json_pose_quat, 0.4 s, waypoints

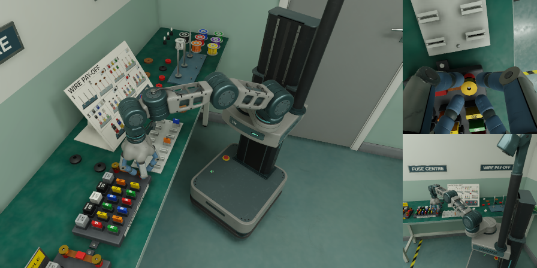R 650 -94 75, 0 0 -100, 49 87 0, 32, tips 0 -25 158, 26 0 158, 0 26 157, -26 0 157. Base. Camera 1018 438 869, -57 -43 -70, -64 77 5
{"arm": {"position": [0.650, -0.094, 0.075], "rotation": [0.001, 0.255, 0.967, 0.001], "gripper": 0.032, "thumb": [0.000, -0.025, 0.158], "index": [0.026, 0.000, 0.158], "middle": [0.000, 0.026, 0.157], "ring": [-0.026, 0.000, 0.157]}, "base": [0.000, 0.000, 0.000]}

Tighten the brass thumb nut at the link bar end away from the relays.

{"arm": {"position": [0.651, -0.094, 0.074], "rotation": [0.001, -0.192, 0.981, 0.002], "index": [0.025, 0.000, 0.158], "ring": [-0.025, 0.000, 0.157]}}
